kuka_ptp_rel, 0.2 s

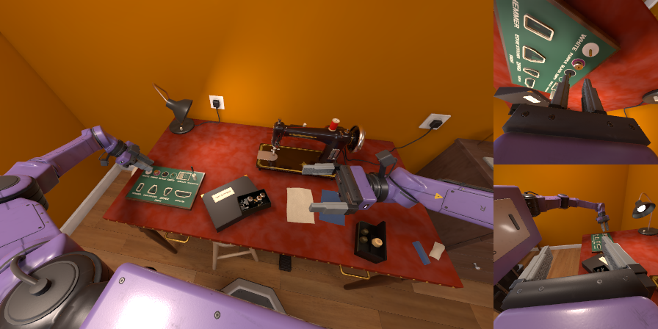R joints 137 54 26 121 49 -68 73, 382 -72 332, -22 97 -7, 98 22 1, 94. L joints 78 77 79 58 108 82 59, 491 568 81, 22 -45 -87, 90 43 1, 26. Torso joints 735. Base. Camera 124 20 695, 61 16 -78, 26 -97 0

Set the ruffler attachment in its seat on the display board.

R: PTP_REL {A1 0.07, A2 0.05, A3 -0.05, A4 0.05, A5 -0.03, A6 0.00, A7 0.01}
L: PTP_REL {A1 2.12, A2 4.88, A3 0.86, A4 11.19, A5 -2.24, A6 -3.72, A7 -1.18}
